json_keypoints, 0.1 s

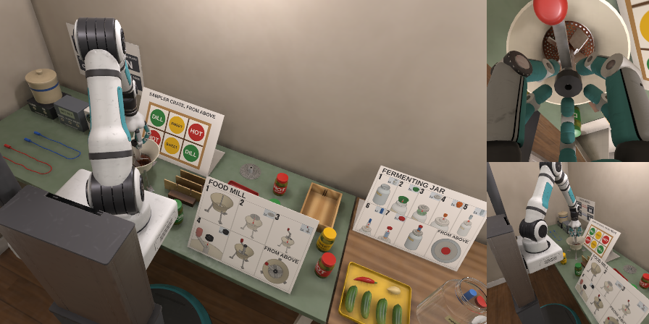R 484 252 993, 0 0 -100, 2 -100 0, 42, tips 0 -29 146, 28 -9 147, 17 23 147, -17 23 146, -27 -9 146. Base. Camera -347 -399 1924, 69 16 -71, 32 -94 10
{"arm": {"points": [484.8, 252.3, 1113.0, 483.6, 282.9, 993.0, 485.1, 221.4, 993.1], "thumb": [0.0, -28.8, 146.4], "index": [27.6, -8.8, 147.1], "middle": [16.7, 23.3, 146.6], "ring": [-17.3, 23.1, 146.2], "little": [-27.4, -8.7, 146.4]}, "base": [0.0, 0.0, 0.000]}

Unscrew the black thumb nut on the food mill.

{"arm": {"points": [484.6, 252.6, 1113.2, 496.1, 278.7, 993.2, 472.0, 226.2, 993.3], "thumb": [0.0, -25.8, 146.4], "index": [23.6, -7.8, 146.1], "middle": [14.7, 20.3, 146.6], "ring": [-15.3, 21.1, 146.2], "little": [-24.4, -7.7, 146.4]}, "base": [-0.2, -0.1, 0.000]}
